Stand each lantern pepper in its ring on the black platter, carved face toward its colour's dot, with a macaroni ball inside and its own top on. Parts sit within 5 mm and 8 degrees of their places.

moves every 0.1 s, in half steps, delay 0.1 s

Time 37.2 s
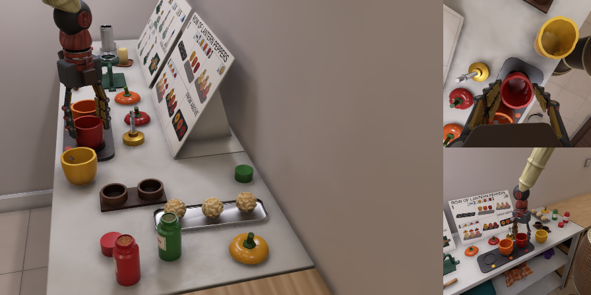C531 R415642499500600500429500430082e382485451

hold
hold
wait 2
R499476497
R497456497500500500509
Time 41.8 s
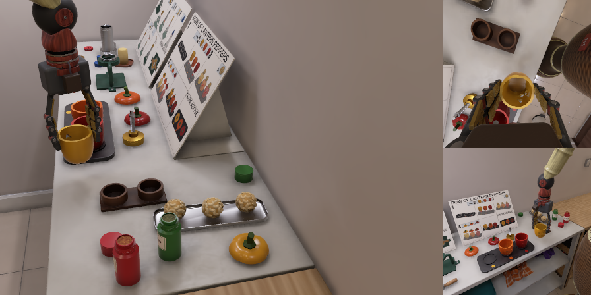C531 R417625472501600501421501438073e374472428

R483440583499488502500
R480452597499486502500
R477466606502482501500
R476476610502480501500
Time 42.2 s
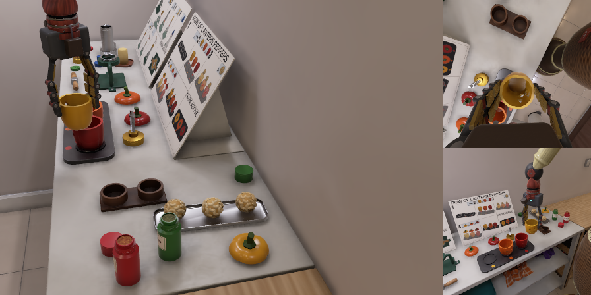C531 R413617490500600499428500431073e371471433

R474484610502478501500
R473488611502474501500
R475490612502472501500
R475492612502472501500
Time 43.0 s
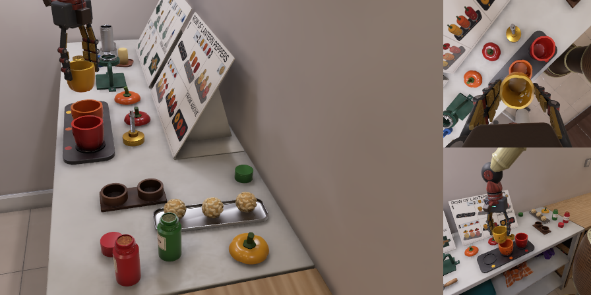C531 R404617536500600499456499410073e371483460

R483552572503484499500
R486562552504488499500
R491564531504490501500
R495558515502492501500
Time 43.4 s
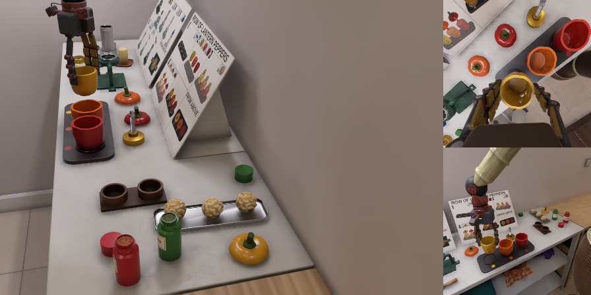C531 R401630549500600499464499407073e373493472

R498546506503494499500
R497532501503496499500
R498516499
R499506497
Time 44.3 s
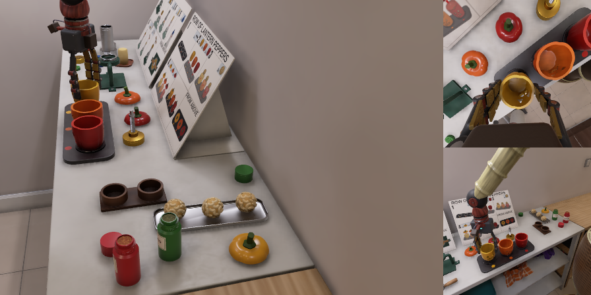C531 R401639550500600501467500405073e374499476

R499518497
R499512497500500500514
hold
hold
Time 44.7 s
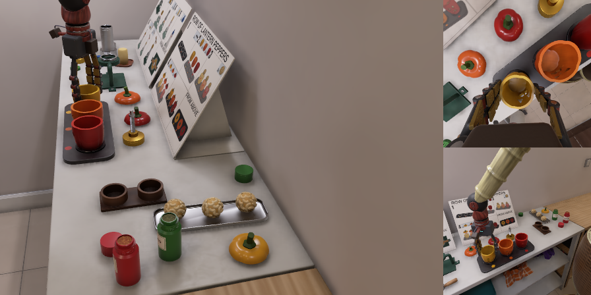C531 R401642550500600500467500405073e374501477

R499496497
hold
hold
hold
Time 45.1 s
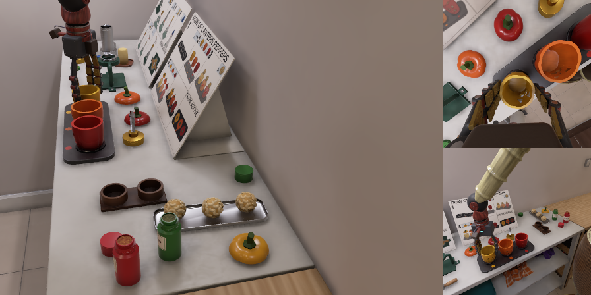C531 R401642550500600500467500405085e374501477

hold
hold
hold
R499474497500500500473
R499450496
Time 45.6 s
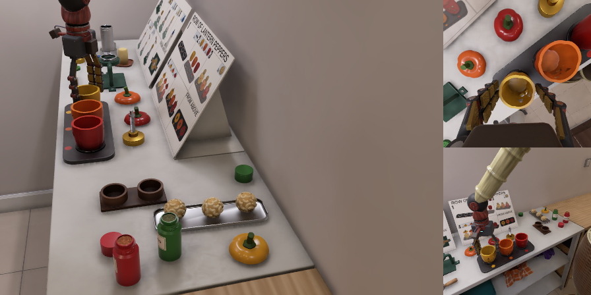C531 R401642550500600500467500405087e374500477

R505438493
R512446483
R530454468
R549462452
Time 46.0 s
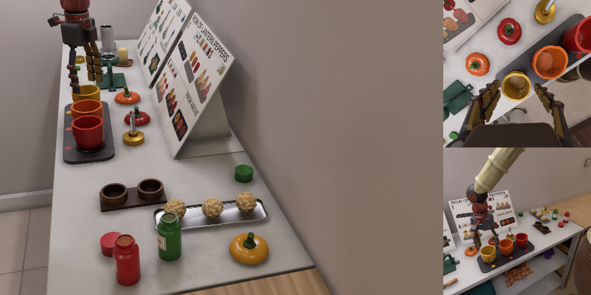C531 R403631548500600500468500405075e374493471

R566470432
R577478421
R583484417
R583490417498498499500
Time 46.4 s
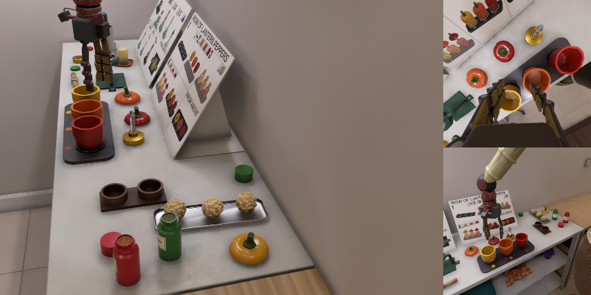C531 R418626534499600501467501405060e381488461

R583494417
R583496417
R583494417
R583494417
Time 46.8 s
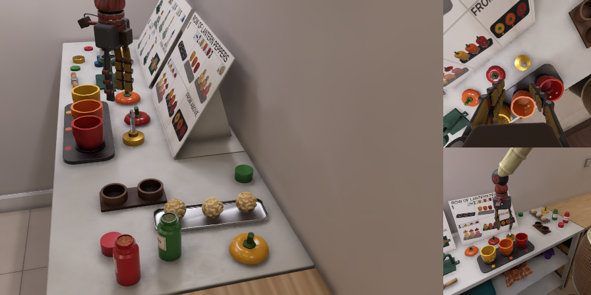C531 R438625515499600500468500405060e388486453

R583494417499498497500
R583494417
R583494417
R583494417
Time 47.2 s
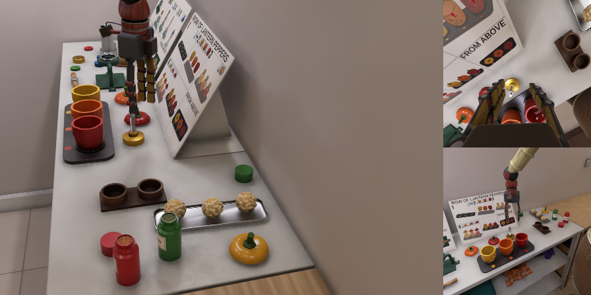C531 R453625500499600501469500405060e396486445

R583494417
R583494417499498497500
R583494417
R583494417
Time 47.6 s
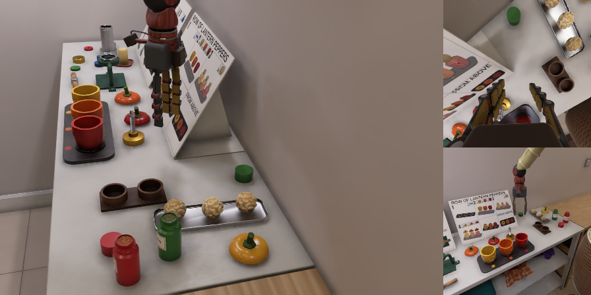C531 R470624483500600501470500405060e405487437

R583494417
R583496417498498499500
R583496417
R584496417
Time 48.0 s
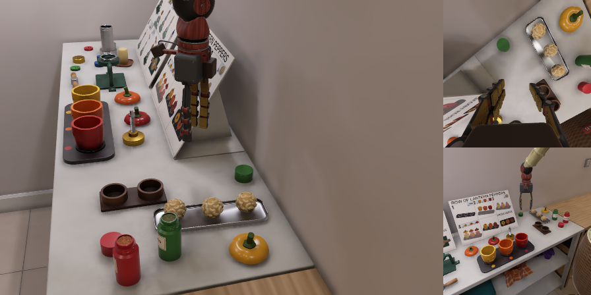C531 R488624466499600500471500404060e414491430

R583500417
R579508420
R573516426
R566526434
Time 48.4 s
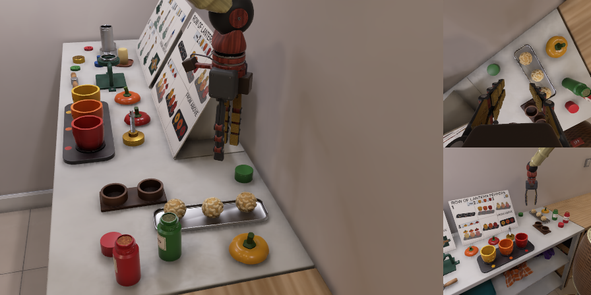C531 R505625450499600500471500404060e424497423

R548536449
R534540465
R517536481
R506528489
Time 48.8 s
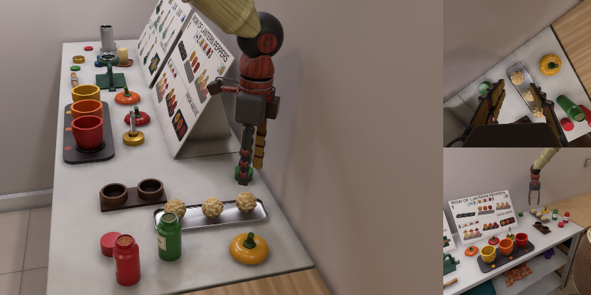C531 R515633440499600500471500404060e431505420

R499516496
R498506499
hold
hold
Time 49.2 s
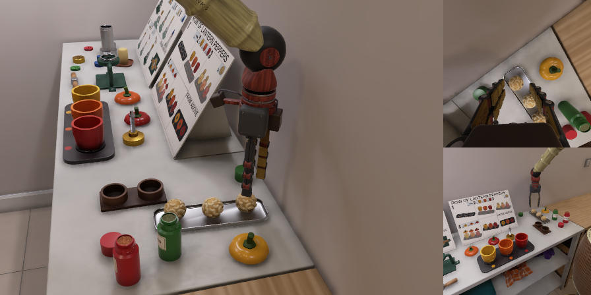C531 R516637440500600500471500404060e432506420

hold
R498514499
R499532502
R499542502500498500500
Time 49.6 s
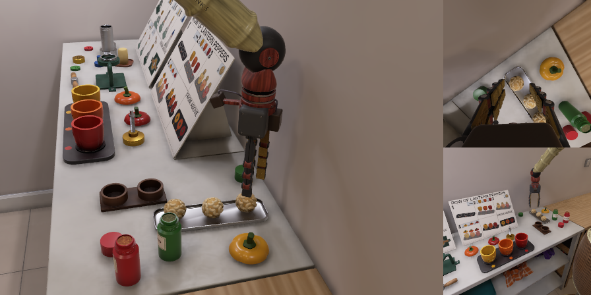C531 R516639440500600500471500404060e433509420

R499536502501498498492
R496526499
R497516497
Re520512505
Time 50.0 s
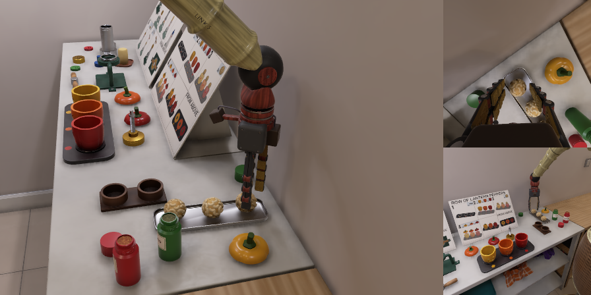C531 R516647441500600500472500404058e435512421

R499500497
hold
R498498499500500500481
hold
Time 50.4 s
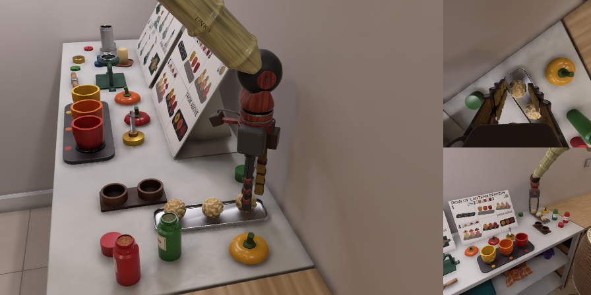C531 R516648441500600500472500404051e436512421

R497496497
hold
hold
hold
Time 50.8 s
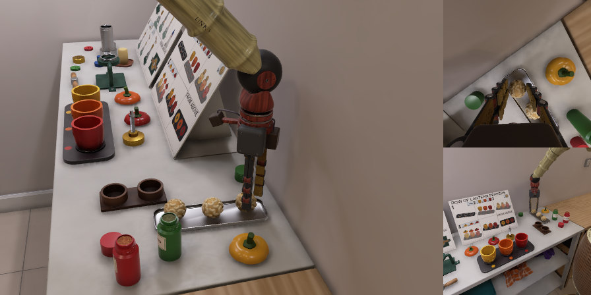C531 R516648441500600500472500404043e435512421

hold
hold
R496474499
R493450502
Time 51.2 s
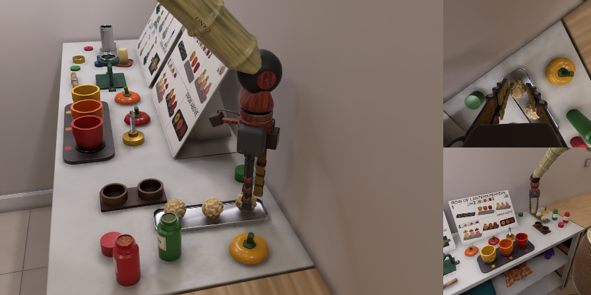C531 R516648441500600500472500404042e435511421

R482434509
R463438514
R442444526
R423452537
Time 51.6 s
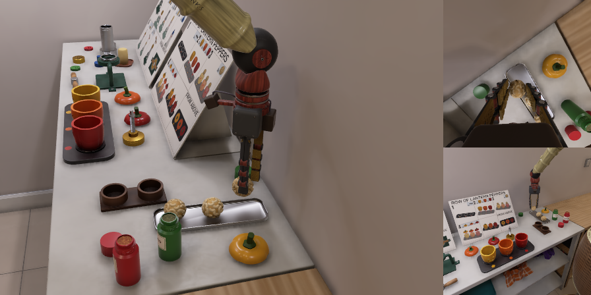C531 R511636443501600500472500404042e427501422

R409464546
R402474550501500503500
R401480552
R401484552
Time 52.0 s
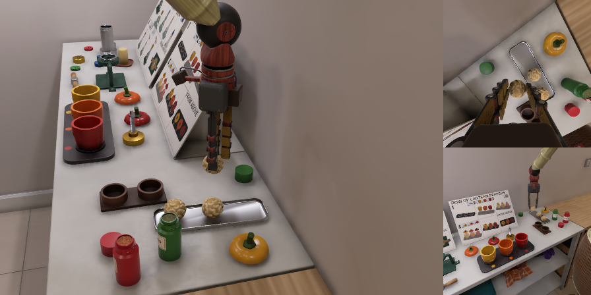C531 R492629453501600500472500404042e414490426

R401488552
R402488556
R403486559
R406486562
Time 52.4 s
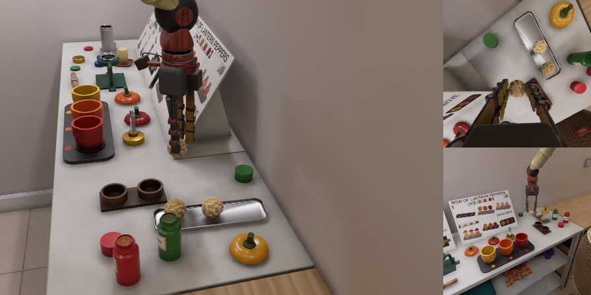C531 R472627465501600500472500404042e403484430

R409486565
R410488568
R412488569
R413486571
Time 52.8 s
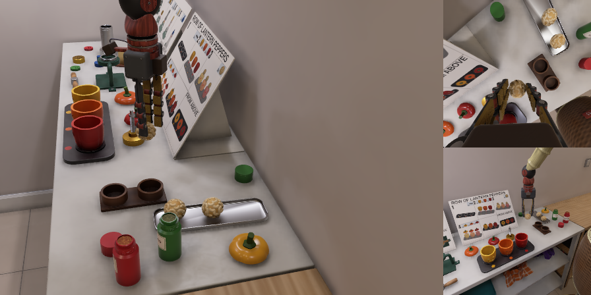C531 R453625479501600500472500404042e392480436

R415486574
R416486576
R419486579
R422486583
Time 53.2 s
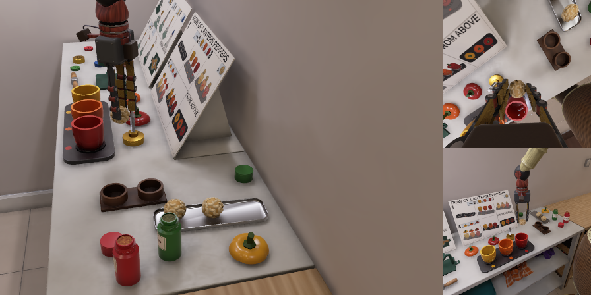C531 R436623495501600499472500404042e383478442

R424488583
R424492581
R430498577
R437506569
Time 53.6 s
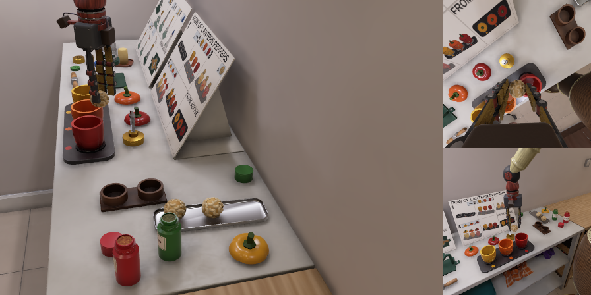C531 R418621514501600499472500404042e377479450

R451514555
R462520542
R476522525
R487522512
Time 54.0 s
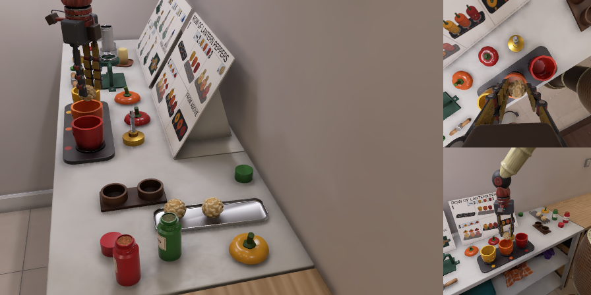C531 R410626524500600499472500404042e375483456

R495514502
Re510506519
R499498497
hold
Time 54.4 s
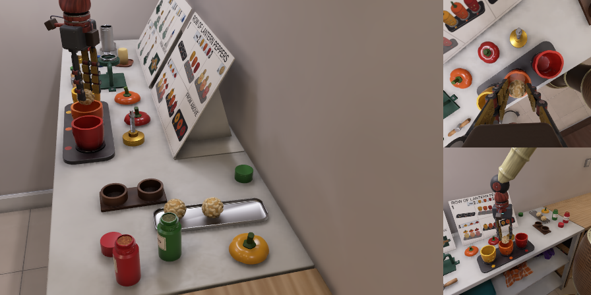C531 R410628524500600500472500404042e376484458

hold
hold
R499508497
R499520497
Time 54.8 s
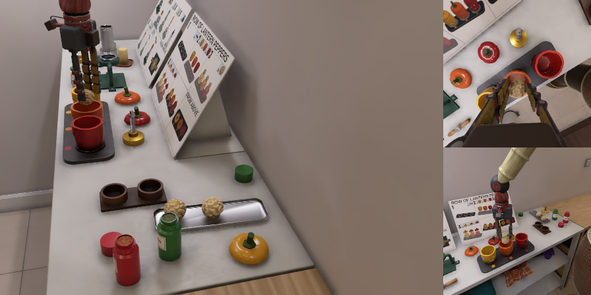C531 R410629524500600500472500404042e376484458

R499528497
R499522497
R499516497
R499508497502500501510
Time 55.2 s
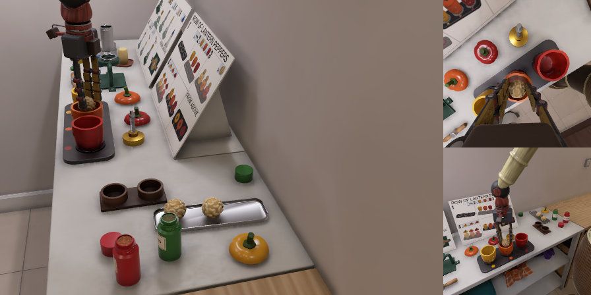C531 R410634525500600500472500404042e377487461

R499502497500500500509
hold
hold
R497498497
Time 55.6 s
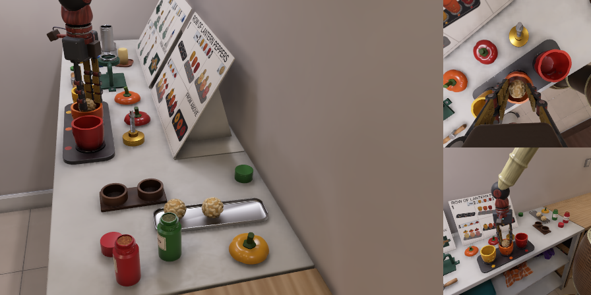C531 R410635525500600500472500404049e377488462

hold
hold
hold
R501484490502500501509
R507474479
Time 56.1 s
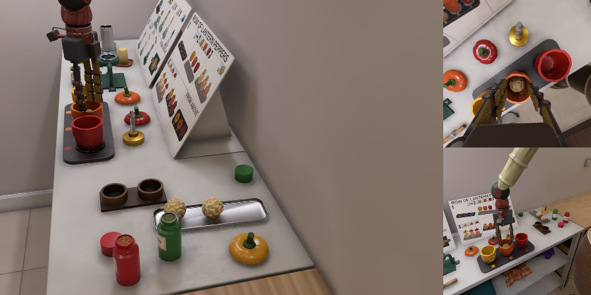C531 R410635524500600500472500404051e377487461

R517472457
R524480438
R533488418
R542492407498500499500
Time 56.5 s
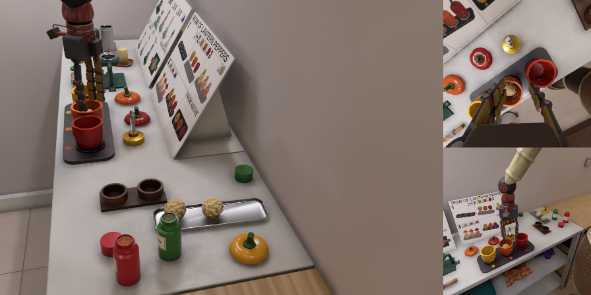C531 R416631510500600501472501404060e379482453

R545496402
R545496402
R546498400
R550500401
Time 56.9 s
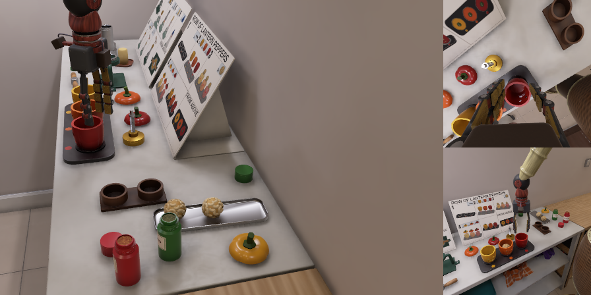C531 R426631490499600501472501404060e382479442

R554500402
R557500406
R562500408
R566500411
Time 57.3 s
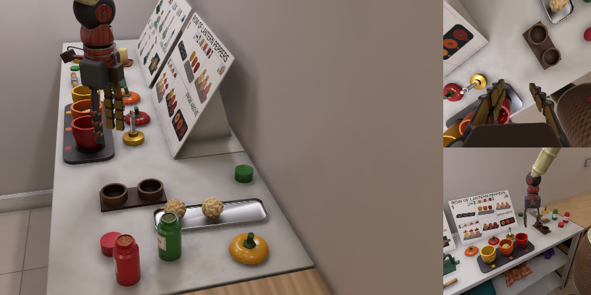C531 R437631473499600501472501404060e388478433

R569500414
R572500417
R576498419
R579498422
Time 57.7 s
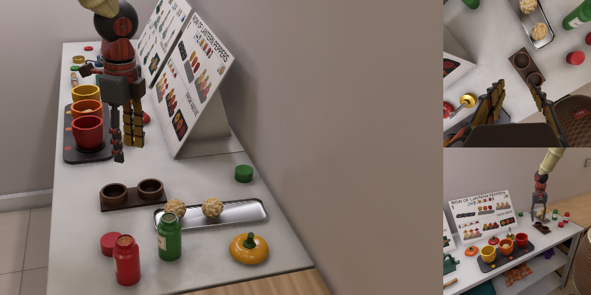C531 R452632456499600501472501404060e396479425

R580500424
R579502428
R575504433
R566506440
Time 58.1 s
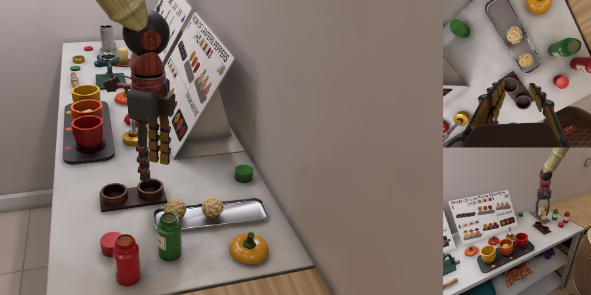C531 R468633441499600501472501404060e405483419

R552508450
R541510462
R528512474
R517512483
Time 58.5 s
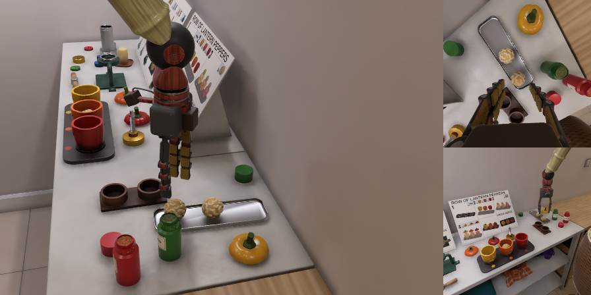C531 R477636433499600501472500404060e411486416

R510508491
hold
R499500497
hold
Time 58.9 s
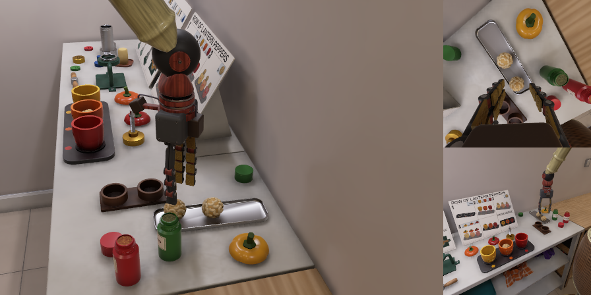C531 R478637432500600500472500404060e412487415

hold
hold
R496514501
R495532502
R496540501
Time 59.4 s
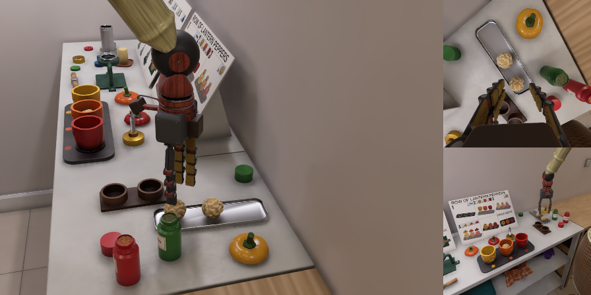C531 R478639432500600500472500404060e414489416

R502534501501500498492
R500526500
R496518499
R497506497
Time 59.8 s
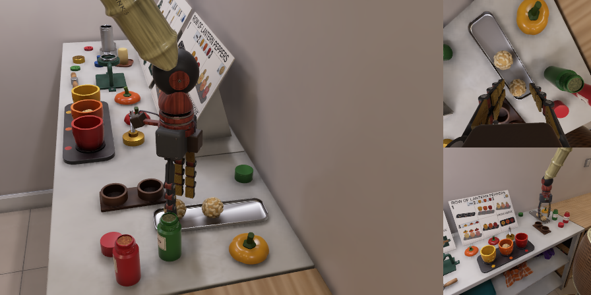C531 R478647433500600500472500404059e417493417

hold
hold
R499496497500500500481
hold
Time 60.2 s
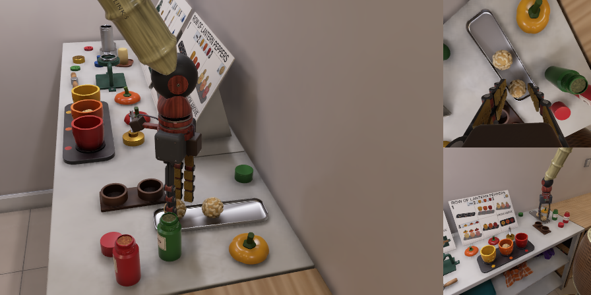C531 R478648433500600500472500404051e417493417

hold
hold
hold
hold
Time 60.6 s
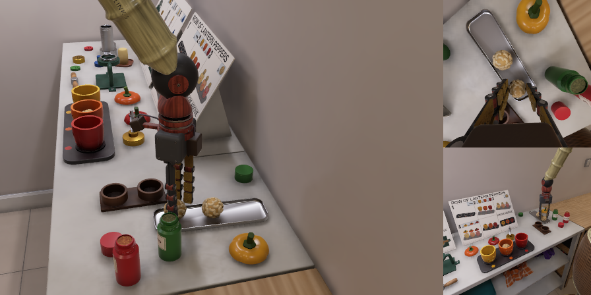C531 R478648433500600500472500404042e417493417

hold
hold
R497478501
R494458504
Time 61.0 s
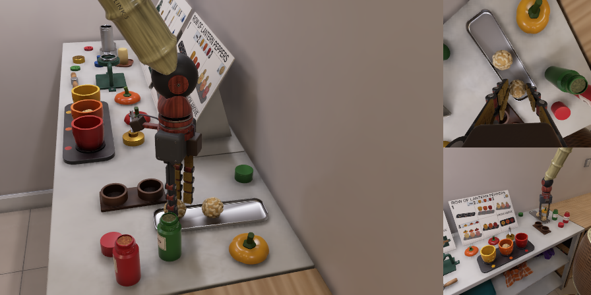C531 R478647433500600500472500404041e417493417

R481446517
R465448532
R450452552
R438456567
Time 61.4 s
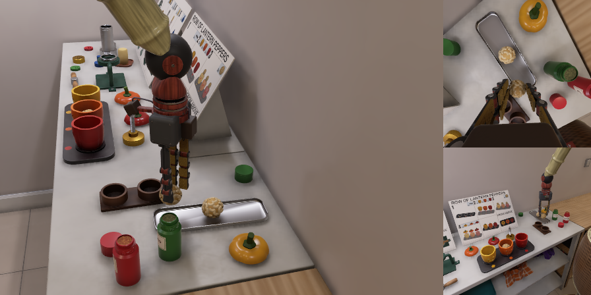C531 R472636440501600500472500404041e408485419

R427462574
R426466578
R426472578
R425474580
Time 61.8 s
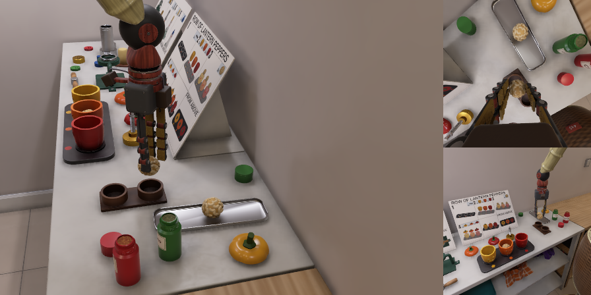C531 R459630454501600499472500404041e396479425

R423476579
R425476580
R423476579
R423476579
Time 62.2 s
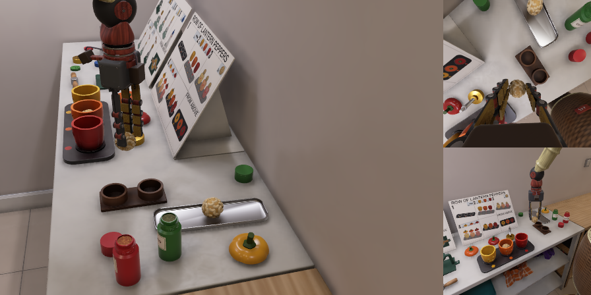C531 R441625473501600499472499404041e387476431

R425478580
R425480580
R430488573
R437494565
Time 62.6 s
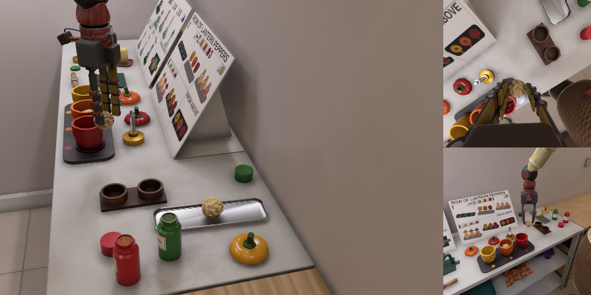C531 R428622487501600499472499404041e379475437

R450506552
R462514542
R474520525
R485518512
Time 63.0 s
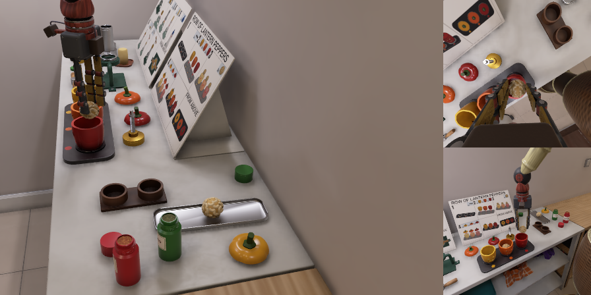C531 R418624498500600499472499404041e377477442

R495512502
R498504499
hold
hold
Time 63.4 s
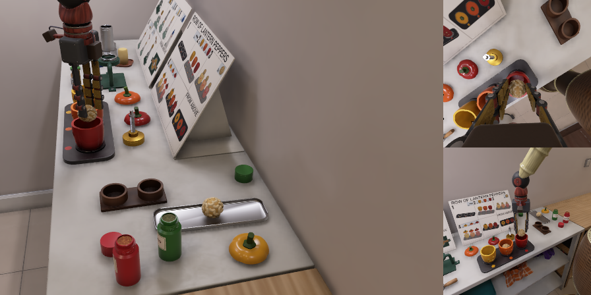C531 R417627499500600500472500404041e377478444

hold
R496510499
R496522499
R497528497
R499522497
